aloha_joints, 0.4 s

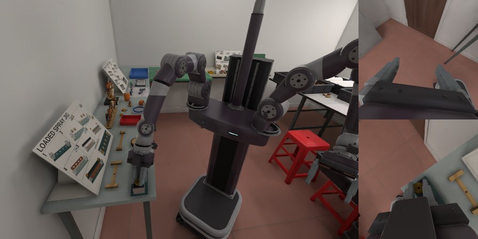R joints 0 26 47 74 43 12 -61, 560 -159 77, 41 14 -90, 34 -94 0, 24. L joints 82 22 14 131 76 50 7, 261 434 182, 73 -13 -67, -29 -95 -13, 94. Torso joints 707. Base. Camera 860 229 650, -72 -48 -51, -58 82 4
[1.439, 0.377, 0.248, 2.284, 1.331, 0.874, 0.122, 1.00, 0.007, 0.455, 0.820, 1.287, 0.758, 0.214, -1.067, 0.26, 0.707, 0.000, 0.000, 0.000]

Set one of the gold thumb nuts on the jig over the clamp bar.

[1.439, 0.377, 0.248, 2.284, 1.331, 0.874, 0.122, 1.00, 0.006, 0.454, 0.823, 1.288, 0.759, 0.213, -1.067, 0.46, 0.707, 0.000, 0.000, 0.000]
